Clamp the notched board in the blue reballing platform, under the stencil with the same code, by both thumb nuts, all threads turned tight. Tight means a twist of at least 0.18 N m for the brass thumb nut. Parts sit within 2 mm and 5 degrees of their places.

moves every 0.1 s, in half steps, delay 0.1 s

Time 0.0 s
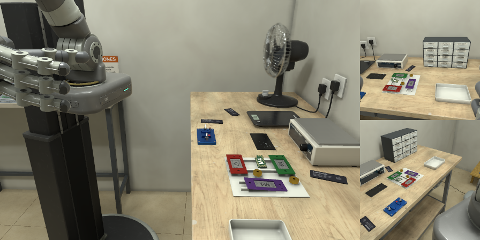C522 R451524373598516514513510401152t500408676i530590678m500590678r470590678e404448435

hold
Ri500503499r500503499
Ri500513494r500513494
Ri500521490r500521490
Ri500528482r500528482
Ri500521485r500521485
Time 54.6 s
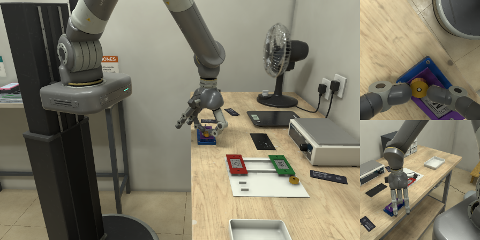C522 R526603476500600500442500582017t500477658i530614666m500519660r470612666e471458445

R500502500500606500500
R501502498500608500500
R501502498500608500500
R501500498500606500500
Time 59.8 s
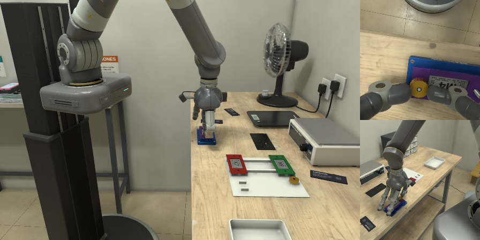C522 R526603476500600500493500600018t500477658i530624657m500519660r470624657e471456450

R500502500500510500500t500502499i500493506m500497499r500494505
R501502498500548500500i500494505
R501500498500588500500i500493506r500495504
R501500498500606500500i500493505r500494504
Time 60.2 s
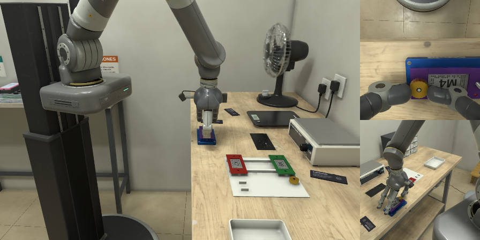C522 R527603476500600500528500596017t500477658i530617664m500518660r470618663e472455453

R501502498500608500500i500495503
R501502498500608500500i500499500r500496503
R501500498500610500500i500499501r500497502
R501502498500608500500
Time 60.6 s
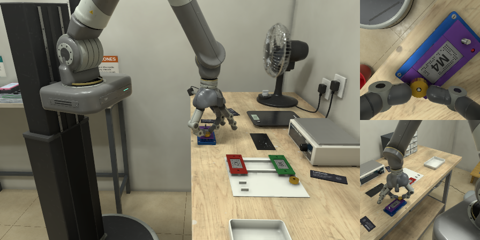C522 R527603476500600500590500543017t500477658i530612666m500518660r470612667e472453462

R501502498500608500500
R501502498499608502500
R498502499499608502500i500501499
R498502499500608500500
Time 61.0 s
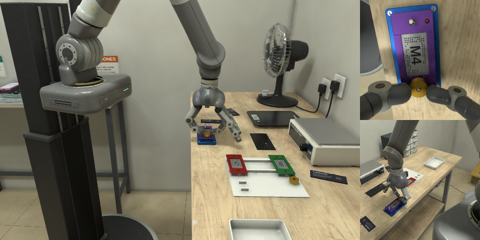C522 R527603476500600500593500463017t500477658i530611668m500518660r470610668e473451470

R498502499500608500500
R498502499500608500500i500499500
R500502500500608500500e501498530
R500502500500608500500
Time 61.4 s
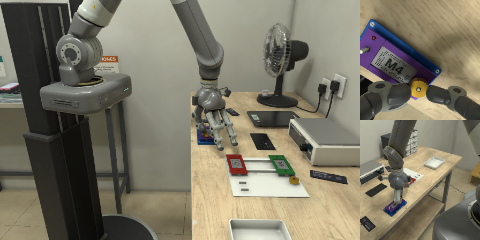C522 R526603476500600501535501406017t500477658i530611668m500518660r470610668e473451477

R500502500499608502500
R500502500499608502500
R497502500497610500500
R496502502500608500500
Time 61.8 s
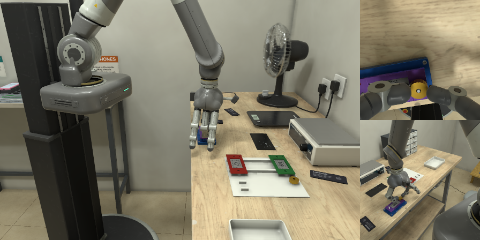C522 R526603476500600500454500411017t500477658i530610668m500518660r470610668e474451486

R499502502500600500500
R499502502500562500500
R499502502499522502500
hold
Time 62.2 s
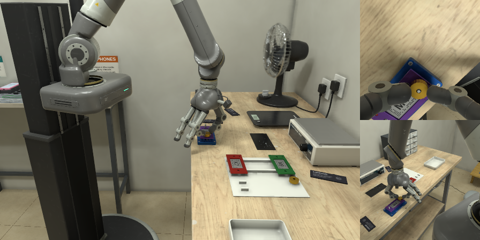C522 R526603476500600500417500444018t500477658i530610668m500518660r470610668e474452491

R499502502
Rm500498499
R499502502500496500500t500501500m500499500
R499502502500486500500t500499500m500501500
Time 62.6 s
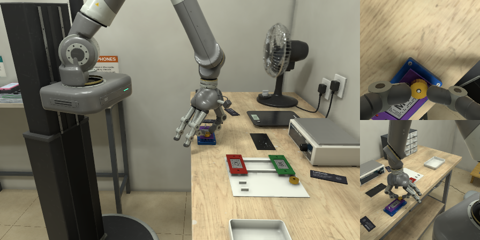C522 R526603476500600500418500443018t500477658i530610668m500519660r470610668e474452491

R499502502500450500500t500497500m500502500e499498479
R500504500499414502500t500496500m500504500
R501504498496396502500t500495500m500505500
R501502498496394502500i500507495m500506500r500507495
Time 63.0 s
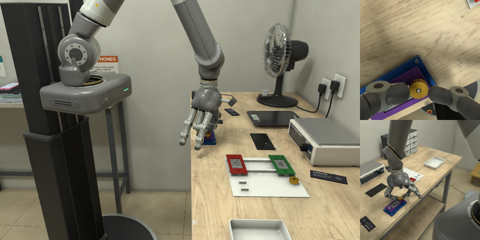C522 R526604476499600498461498408024t500474658i530610668m500522660r470610668e474451486

R500500500497394500500i500510493r500511492
R500500500497394500500i500510493r500512491
R503500500496394499500i500508494
R502502501497396497500i500505496r500505496
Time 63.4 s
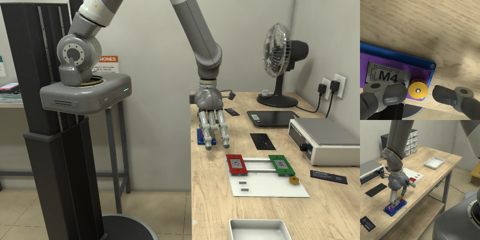C522 R527604476502600495540495409031t500472658i530621660m500526660r470622660e473451481

R502502501497396497500e493498458
R500500500498396496500i500502498
R500500500500394497500
R500502500500394497500t500505500m500496500
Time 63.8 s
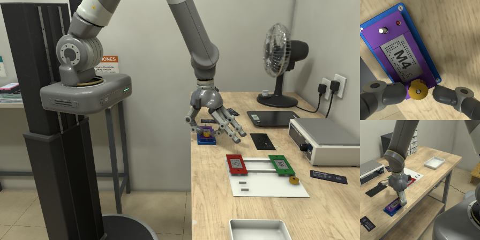C522 R527604476508600497594492466031t500471658i530624658m500526660r470625657e471450471

R500504500500396497500m500495500
R500502500501404496500t500505500
R500500500501440498500t500499500m500495500
Rm500495500
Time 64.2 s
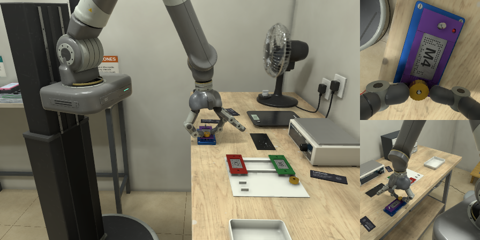C522 R527605476510599503594490531023t500475658i530624657m500521660r470624657e470452461

Rm500495500
Rt500502498i500499501m500497498
R498500499501506498500t500509496i500494505m500490494r500497503
R498500499500534500500t500514493i500493506m500482489r500493506
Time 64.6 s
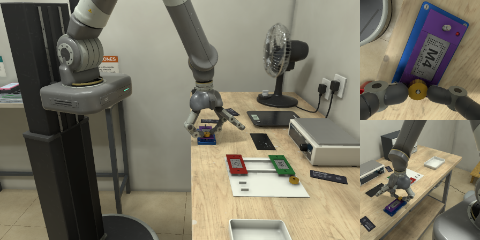C522 R527605476510599503595489531020t500475657i530623658m500518659r470624658e470452461

R498500499500564500500t500514494i500492506m500480489r500491508
R500500500500578500500t500513494i500492506m500479489r500492507
R500500500500580500500t500513494i500492506r500492506
R500500500500580500500t500513494i500492505r500492505
